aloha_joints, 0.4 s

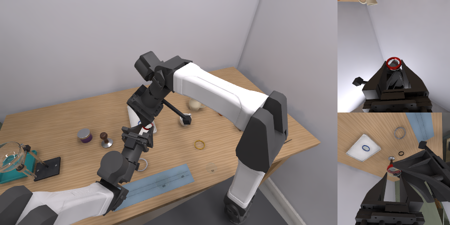R joints 20 8 84 58 74 -16, 413 -136 284, 36 42 -83, -66 75 8, 34. L joints 55 25 125 -73 101 -4, 405 -129 261, 71 -67 21, 68 73 3, 39. Camera 26 -35 747, 62 -30 -73, -43 -90 0
[0.958, 0.444, 2.188, -1.274, 1.764, -0.072, 0.52, 0.348, 0.138, 1.463, 1.013, 1.299, -0.278, 0.45]

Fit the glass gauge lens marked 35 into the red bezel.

[0.959, 0.445, 2.188, -1.286, 1.765, -0.063, 0.50, 0.348, 0.137, 1.464, 1.013, 1.299, -0.263, 0.43]
